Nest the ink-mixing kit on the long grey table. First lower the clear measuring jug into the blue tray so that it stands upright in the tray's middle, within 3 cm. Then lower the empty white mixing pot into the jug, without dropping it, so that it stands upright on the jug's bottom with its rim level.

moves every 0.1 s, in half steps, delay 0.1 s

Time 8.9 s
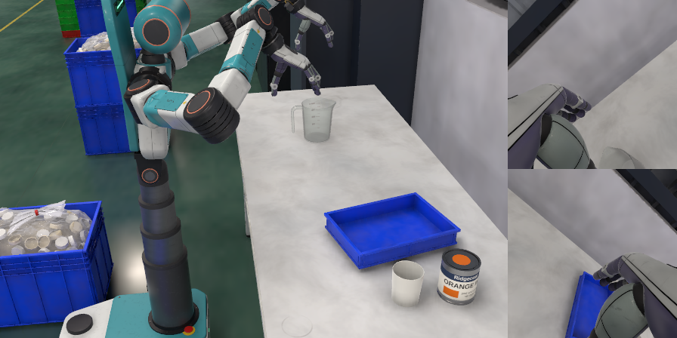C528 R525628601500600500600500507093t515490622i521603619m504605623r487605619l472601598e472615529 L550627705500600500400500493093t515510622i521397619m504395623r487394619l472398598e477621756

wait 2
Ri501500500r500493502l500498501
Ri502500500m501500500r500464501l501481507
Rm502500500r501441485l504457503
Ri502500500m502500500r503437465l509439482
Rr505459461l509450468
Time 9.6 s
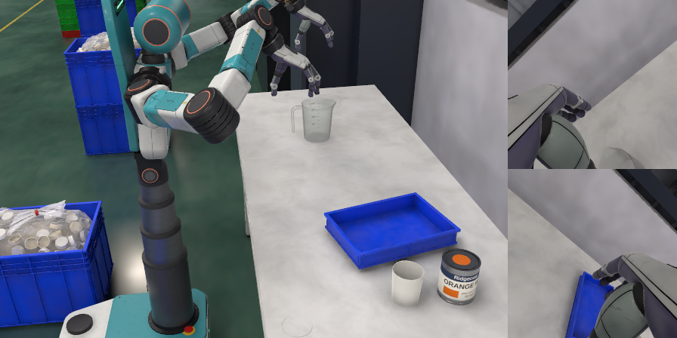C528 R525628601500600500600500507093t515490622i523603619m505605623r487573621l473583605e472615529 L550627705500600500400500493093t515510622i521397619m504395623r487394619l472398598e477621756

Rr503483470
Rr501497490l503492483
Rr500499493l502498494
R501504512500496500500t500504500i500497501m500496500l501499497
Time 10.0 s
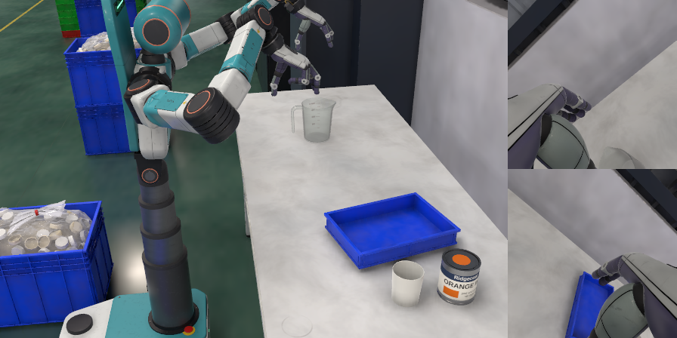C528 R525628601500600500600500507093t515490622i524603619m506605623r491532581l481533574e472615529 L550627705500600500400500493093t515510622i521397619m504395623r487394619l472398598e477621756

R506512529501492498500t500507500i500494502m500493500
R512522551501486498500t500510500i500491503m500490500
R514530569503482497500t500511500i500492502m500489500 L498498501
R517534580503478495500t500511500i500491502m500489500
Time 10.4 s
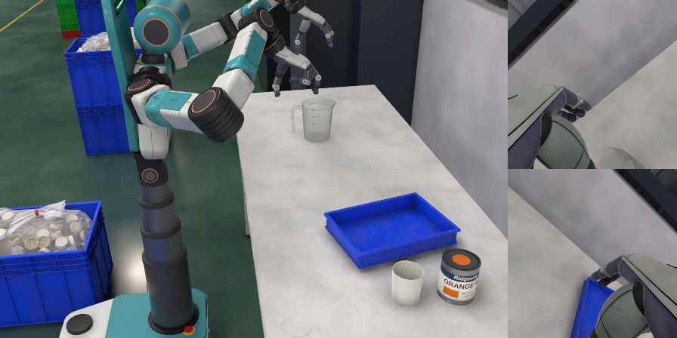C528 R527631607501600501599499513087t515497622i524598621m506599623r491532578l481532571e476616531 L550627705500600500400500493093t515510622i521397619m504395623r487394619l472398598e477621756

R519536586503476495500t500512500i500491501m500488500
R520538588503476495500t500510500i500490501m500488500e545510544
R520538588505476495500t500508500i500489500m500488500e544514546
R520538588505476495500t500506500i500489500m500489500e544516546
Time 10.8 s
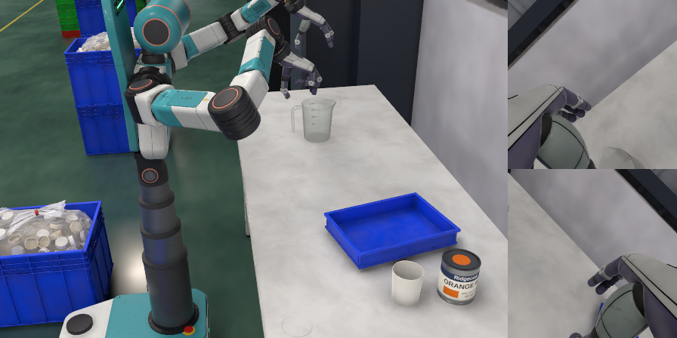C528 R531639625504600503595495530060t515510622i524586623m506584623r491532578l481532571e486618540 L550627705500600500400500493093t515510622i521397619m504395623r487394619l472398598e477621756

R520538588505476495500t500505500i500489500m500489500
R520538590505476495500t500505500i500489500m500489500
R520538590505476495500t500506500i500490500m500495500
R520536588505476495500t500507500i500495500m500495500
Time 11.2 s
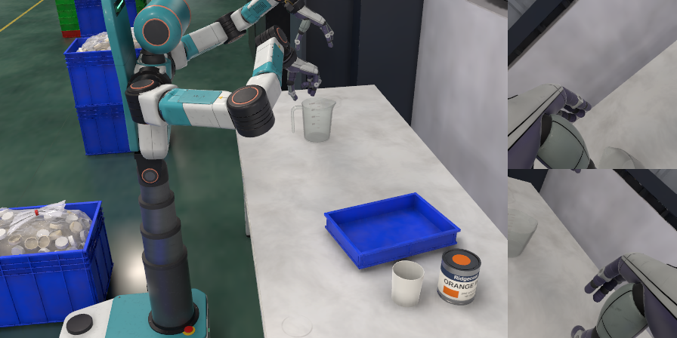C528 R536648645506600507588491547040t515517622i524573623m506571623r491532578l481532571e495623551 L550627705500600500400500493093t515510622i521397619m504395623r487394619l472398598e477621756

R520538588505476495500t500508500i500496500
R520538588505474495500t500504500e528524559
R521538587505474495500t500505500e525522562
R521538587505476495500t500503499i500498500m500499499e523524562
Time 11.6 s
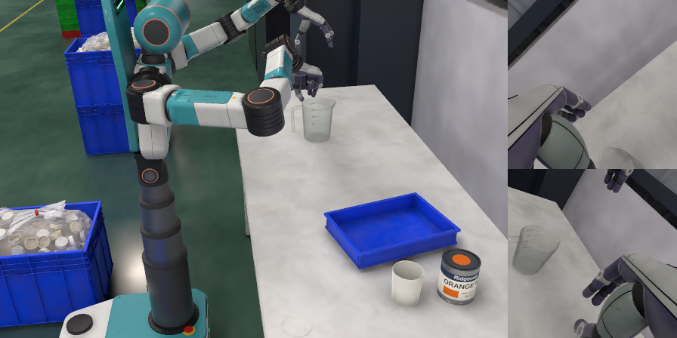C528 R540656665508599511577487562026t515525622i524567623m506566623r491532578l481532571e503628564 L550627705500600500400500493093t515510622i521397619m504395623r487394619l472398598e477621756

R522536589505476495500t500509497i499496499m500496498r500499497l501500498
R521538587503476495500t500502500i499500500m500501500r500500499l501500500
R521536587505476495500i500501500 L500498500
R520538588505476495500r500500501
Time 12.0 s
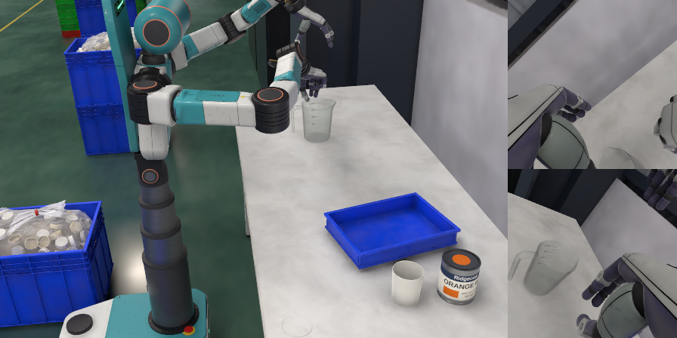C528 R545664685509599514564484575017t515531621i523563622m506564622r491531577l482532569e507634579 L550627705500600500400500493093t515510622i521397619m504395623r487394619l472398598e477621756

R522538589505476495500
R523536585505478495500e502520578
R519534578505480495500e497518573
R515528564505482495500e495518566
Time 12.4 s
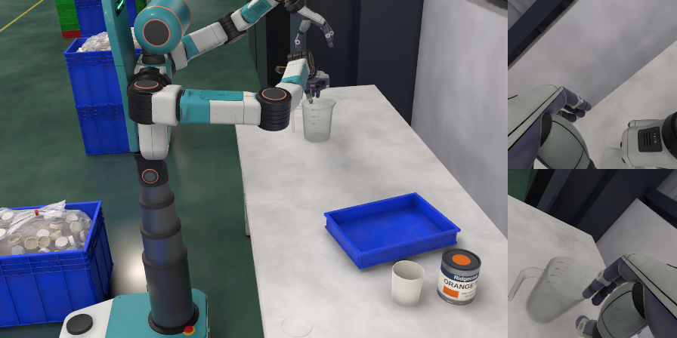C528 R550673704509598518548480585022t515529622i524566623m506566623r491531578l482532570e509639597 L550627705500600500400500493093t515510622i521397619m504395623r487394619l472398598e477621756

R513520548503486497500
R510512528501492498500
hold
R501498502
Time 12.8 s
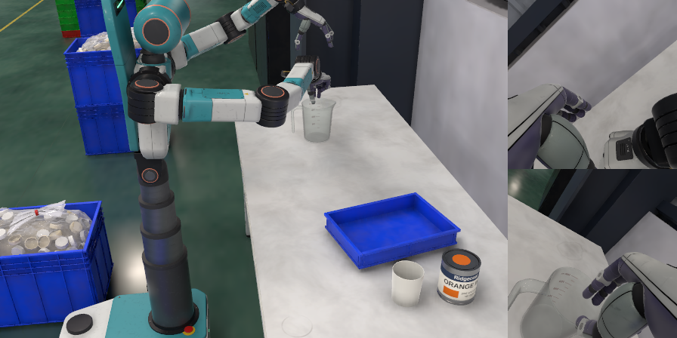C528 R553678716509597521538477590022t515528622i524566623m506566623r491531578l482532570e508642608 L550627705500600500400500493093t515510622i521397619m504395623r487394619l472398598e477621756

hold
hold
R493510498
R486526495
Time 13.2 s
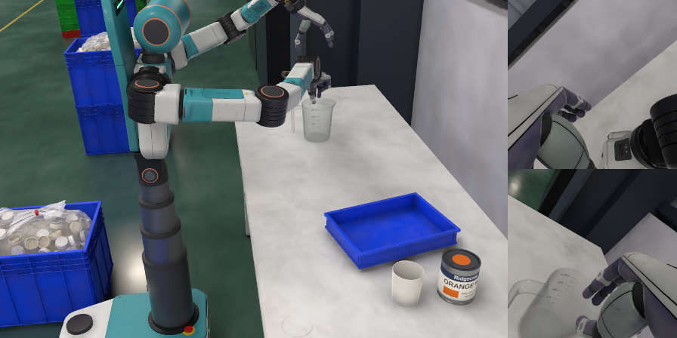C528 R553678716509597521538477589022t515528622i524566623m506566623r491531578l482532570e508642609 L550627705500600500400500493093t515510622i521397619m504395623r487394619l472398598e477621756

R487540497
R492548500
R496544499
R498534499
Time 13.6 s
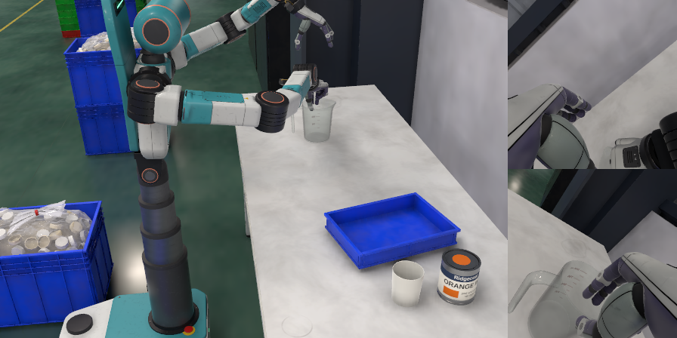C528 R551686716509597521538477589022t515528622i524566623m506566623r491531578l482532570e507647608 L550627705500600500400500493093t515510622i521397619m504395623r487394619l472398598e477621756

R500524500
R498520501
R498514501
hold
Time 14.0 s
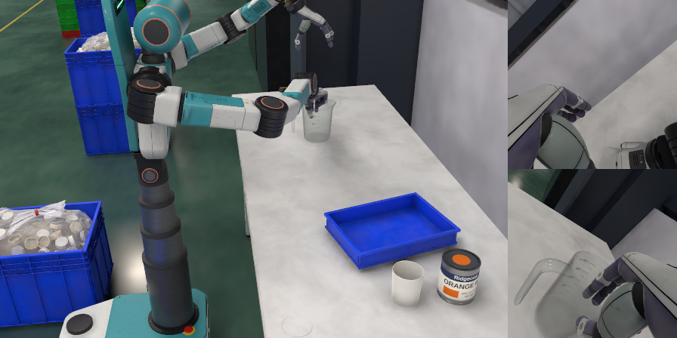C528 R550692716509597521538477589022t515528622i524566623m506566623r491531578l482532570e506651608 L550627705500600500400500493093t515510622i521397619m504395623r487394619l472398598e477621756

hold
Rt500503500i500498500m500498500
Rt500506500i500496500m500495500
Rt500506500i500495500
Rt500505500i500495499m500495500
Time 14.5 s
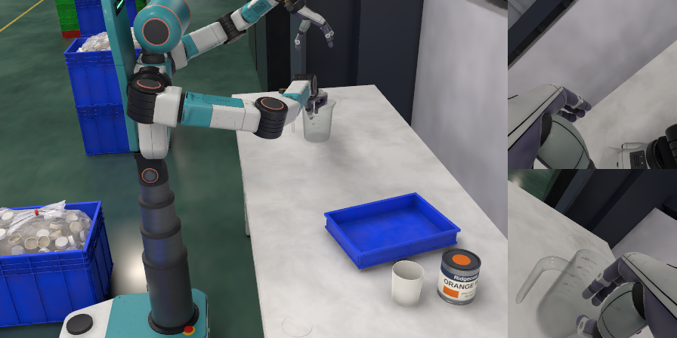C528 R550693716509597521538477589019t515531622i524564623m506565623r491531578l482532570e506651608 L550627705500600500400500493093t515510622i521397619m504395623r487394619l472398598e477621756

Rt500505500i500496499m500495500
Ri500497499m500495500
Rt500505500i500499500m500495500
Rt500505500i500501501m500495500
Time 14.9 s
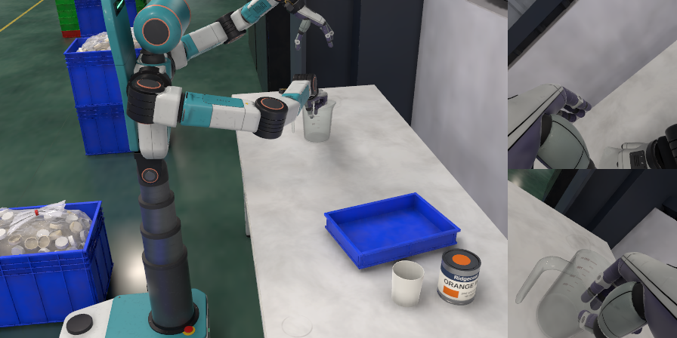C528 R550693716509597521538477589006t515537622i524558622m506558623r491531578l482532570e506651608 L550627705500600500400500493093t515510622i521397619m504395623r487394619l472398598e477621756

Rt500505500m500495500
Rt500503500i500499500m500500499
Rt500500499i500495499
hold
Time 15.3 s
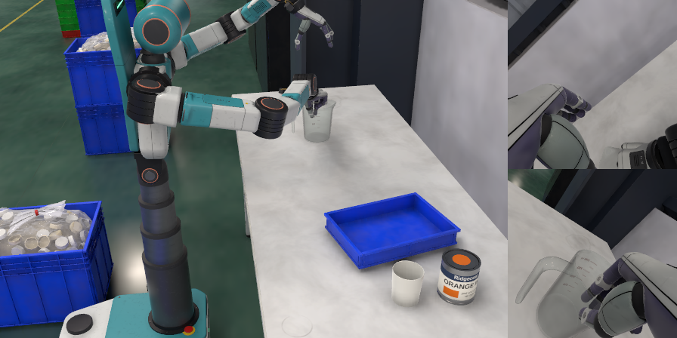C528 R550693716509597521538477589002t515540623i524559622m506556624r491531578l482532570e506651608 L550627705500600500400500493093t515510622i521397619m504395623r487394619l472398598e477621756

Rt500503499i500499500m500499500
Rt501513495i499497499m500494498r500499498l501500499
Rt502522491i498493498m500490496r500499496l501499496
Rt503525488i497489497m499487494l502499496
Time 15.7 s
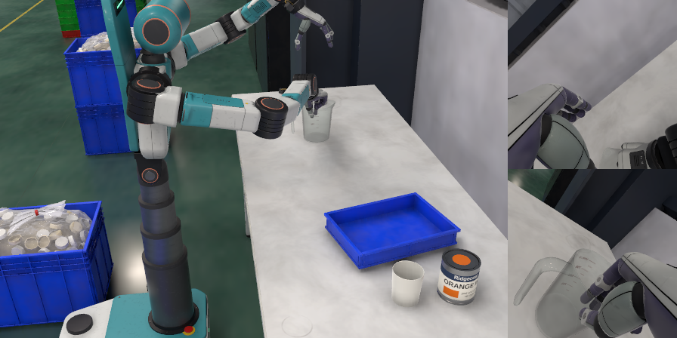C528 R550693716509597521538477589001t515541622i524557622m506556623r491531578l482532570e506651608 L550627705500600500400500493093t515510622i521397619m504395623r487394619l472398598e477621756

R500496500r500499496l502499496
R500486500r500499496l502500496
R500474500r500499496l501499496
R499456498r500499496l501499496e506472492
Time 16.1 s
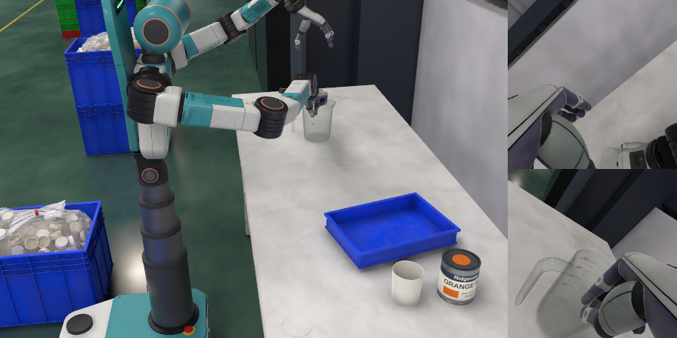C528 R550692716509597521538477589000t515542622i523556621m506555623r492530574l483531565e506651608 L550627705500600500400500493093t515510622i521397619m504395623r487394619l472398598e477621756

R500442494r500499496l501499496
R500434485
R503434479502500499500r500499496l500500498
R504442476
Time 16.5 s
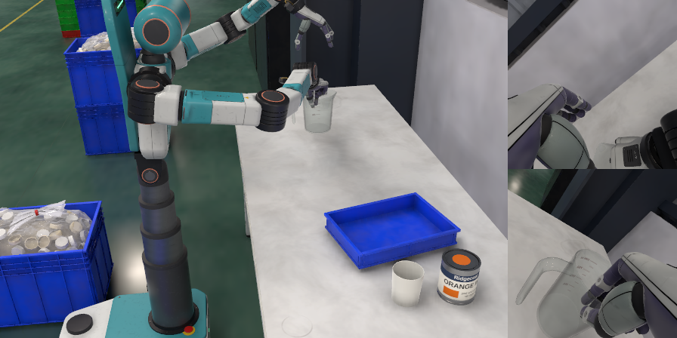C528 R550681714509597521538477589000t515542622i523556621m506555623r492529570l484530560e508644606 L550627705500600500400500493093t515510622i521397619m504395623r487394619l472398598e477621756

R505458480r500499496l500501499
R501476489
hold
Rm500488493r500500497l500501499
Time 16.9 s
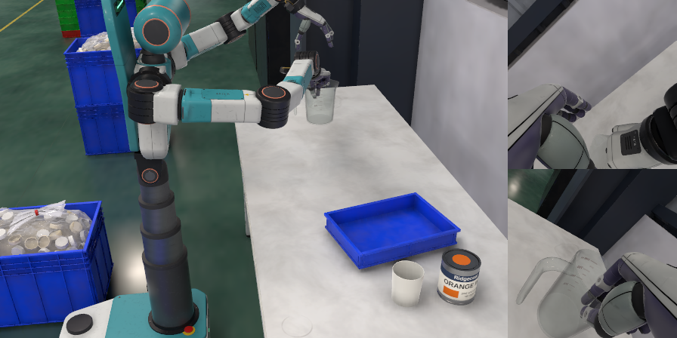C528 R551672710509597522538476589000t515542622i523556621m506555623r492528567l483530558e509640602 L550627705500600500400500493093t515510622i521397619m504395623r487394619l472398598e477621756

hold
R500498494
R505498472500502500500
R508498446500506500500e501496450
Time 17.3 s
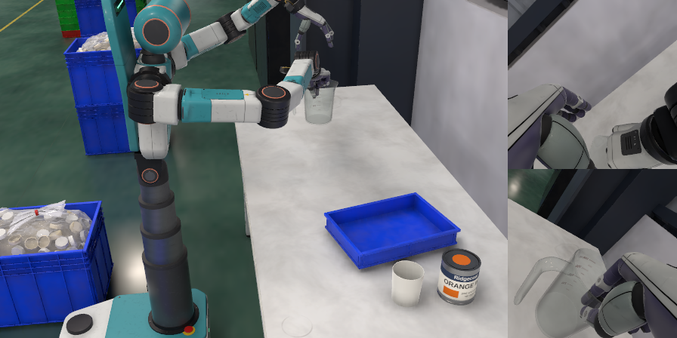C528 R551672710509597522538476589000t515542622i523556621m508554622r492528565l483531556e509640602 L550627705500600500400500493093t515510622i521397619m504395623r487394619l472398598e477621756

R510498423500508500500e499496428
R511498410502508499500e494502415
R513498401500508500500e489504412
R514496399500510500500e485498415
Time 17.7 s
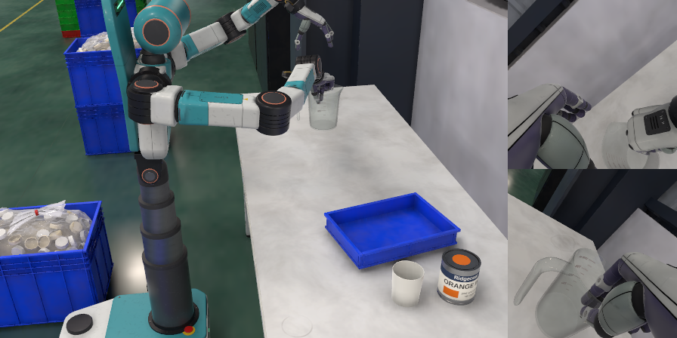C528 R554672694511597521543476587000t515542622i523556621m509554622r492528565l483531556e508640587 L550627705500600500400500493093t515510622i521397619m504395623r487394619l472398598e477621756

R514498399501510502500i499491497m496487493r500501498
R514498399501510502500
R514498399500510500500
R514498399500510500500t506524488m504491495
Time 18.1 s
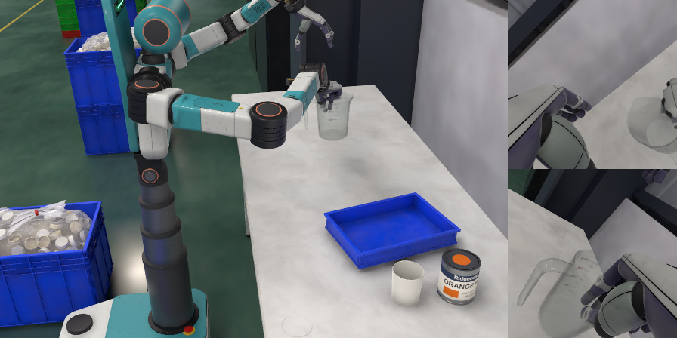C528 R557672672512597520550476583000t514542622i523556621m502554622r492528564l483531556e504641569 L550627705500600500400500493093t515510622i521397619m504395623r487394619l472398598e477621756

R514498399500510500500
R514498399500510500500e463494431
R514498399500510500500t504524488m500489494e462492436
R514498399500508500500e459494439
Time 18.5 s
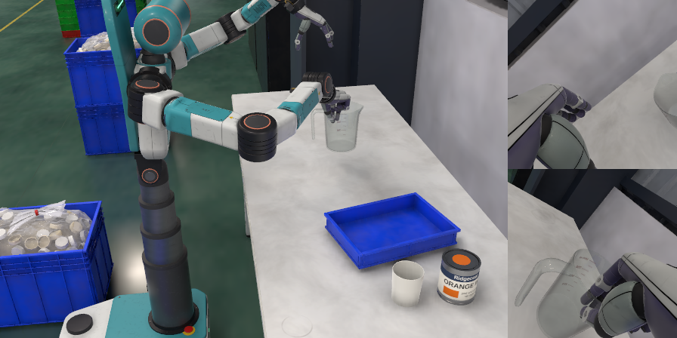C528 R560672650514597520556476579000t515542622i523555621m507555622r492528564l483531556e496641553 L550627705500600500400500493093t515510622i521397619m504395623r487394619l472398598e477621756

R512500399500508500500i499492497m498487493
R514498399500510500500
R514498399500510500500
R514498399500510500500m501488494
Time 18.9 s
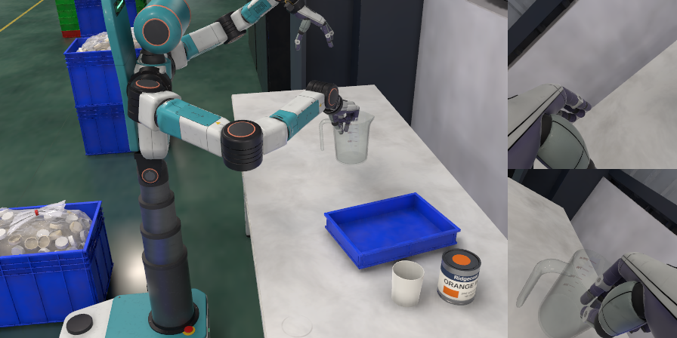C528 R564672627515597519561476575000t514542622i524556621m504555622r492528564l483531556e487640540 L550627705500600500400500493093t515510622i521397619m504395623r487394619l472398598e477621756

R514498399500510500500
R514498399500510500500
R514498399500510500500e465488468
R514498399500510500500e468490473
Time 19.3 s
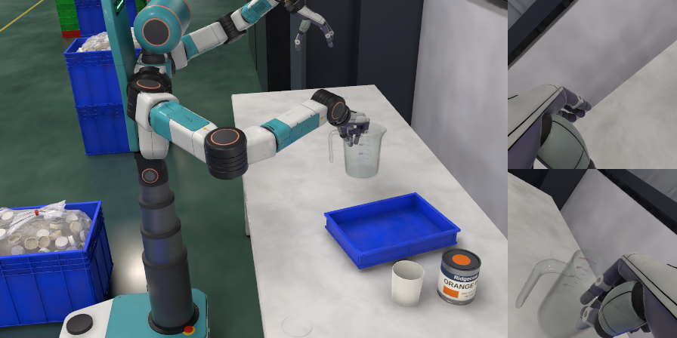C528 R567672605517597517567476570000t514542622i524555621m504555622r492528564l483531556e478641532 L550627705500600500400500493093t515510622i521397619m504395623r487394619l472398598e477621756

R514496399500510500500e469498477
R514498399500510500500e472500481
R514498399500512500500e477496483
R514498399498512501500
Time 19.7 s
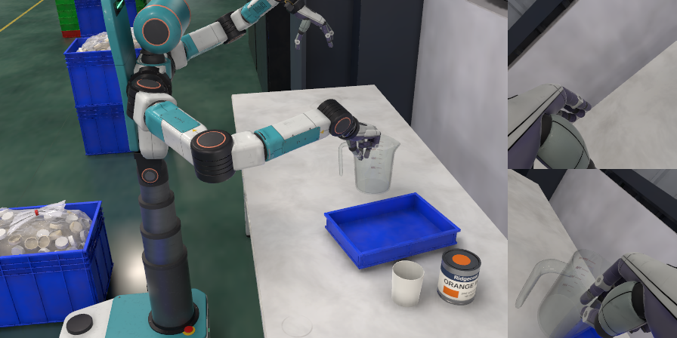C528 R570672582517597516572476565000t514542622i524555621m505555622r492529564l483531556e471639526 L550627705500600500400500493093t515510622i521397619m504395623r487394619l472398598e477621756

R514498399498510501500
R515500401499510498500
R513508410499510498500
R511518425500508500500
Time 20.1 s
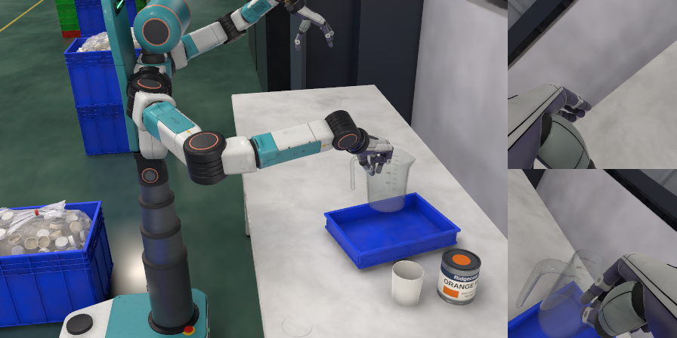C528 R574672560519597514577477559000t514542622i524555621m505555622r492529564l483531556e468639524 L550627705500600500400500493093t515510622i521397619m504395623r487394619l472398598e477621756

R506538453500504500500
R503552481
R500552494
R499542498e498508501
